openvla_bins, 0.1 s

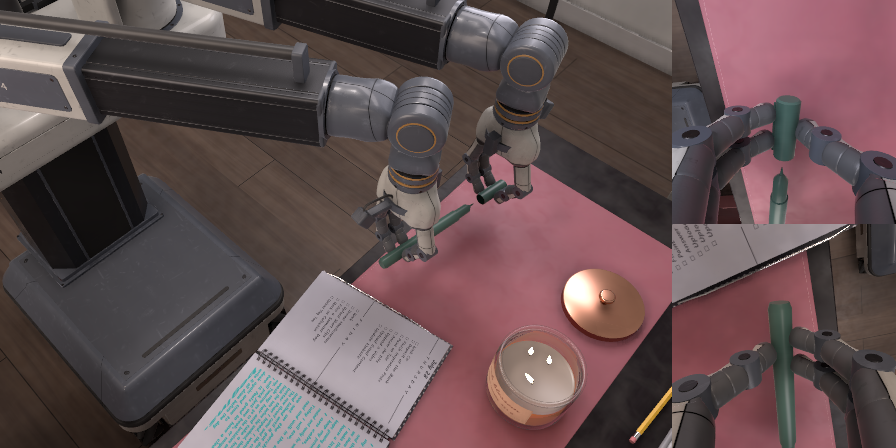R 92 30 883, 0 60 80, -60 -64 48, 8, tips 0 -14 144, 12 11 146, -12 12 146. L 232 -54 945, 0 59 80, 62 63 -47, 13, tips 0 16 145, 12 -14 146, -12 -14 147. Camera 796, 0 -59 -80

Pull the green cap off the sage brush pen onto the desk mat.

128 128 128 128 128 128 0 128 128 128 128 128 128 128 128 128 130 127 129 128 128 128 1 128 128 128 128 128 128 128 128 128
